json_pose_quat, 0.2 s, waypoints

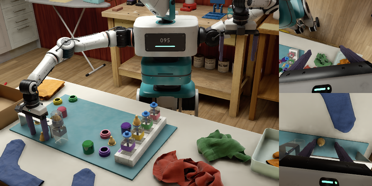R 509 -583 26, 0 0 -100, -42 -91 0, 81. L 288 333 331, 0 0 -100, 0 100 0, 128. Base. Camera 1699 81 916, -87 -13 -48, -12 99 -5
{"right": {"position": [0.509, -0.583, 0.026], "rotation": [0.001, 0.977, -0.215, -0.002], "gripper": 0.081}, "left": {"position": [0.288, 0.333, 0.331], "rotation": [0.000, 0.000, 1.000, 0.000], "gripper": 0.128}, "base": [0.000, 0.000, 0.000]}

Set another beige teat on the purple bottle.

{"right": {"position": [0.510, -0.583, 0.026], "rotation": [0.001, 0.976, -0.216, -0.001], "gripper": 0.041}}
